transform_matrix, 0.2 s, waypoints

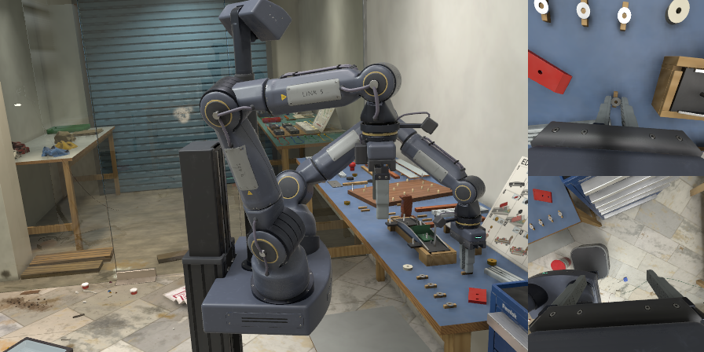R 289 -370 1213, 0 0 -100, 0 -100 0, 110. L 554 77 883, 1 0 -100, -27 96 -1, 17. Base. Camera 228 -1295 1499, -16 96 -24, 99 15 -6
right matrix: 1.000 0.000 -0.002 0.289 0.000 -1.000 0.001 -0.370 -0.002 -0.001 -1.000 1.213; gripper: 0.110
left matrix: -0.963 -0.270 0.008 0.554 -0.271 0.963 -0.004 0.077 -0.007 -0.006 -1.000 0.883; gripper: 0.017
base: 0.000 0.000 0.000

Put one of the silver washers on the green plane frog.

left matrix: -0.955 -0.296 0.007 0.540 -0.296 0.955 -0.003 0.082 -0.006 -0.005 -1.000 0.911; gripper: 0.000
